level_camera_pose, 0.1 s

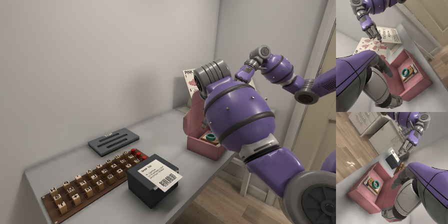R 317 246 789, -34 93 10, -56 -12 -82, 32, tips 15 15 124, 15 79 126, 6 43 74, -10 40 66. L 142 260 538, -17 94 28, -59 13 -80, 32, tips 15 -15 124, 15 -79 125, 6 -44 74, -10 -40 66. Base. Camera 449, 0 39 92, 100 -1 0
R579562447466593510444488418032t500500500i500500500m500500500r500500500 L535565385483594528441513420032t500500500i500500500m500500500r500500500 B500500500

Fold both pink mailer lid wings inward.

R576560448458591504456483412032 L534562388484591538432517429032t500499500
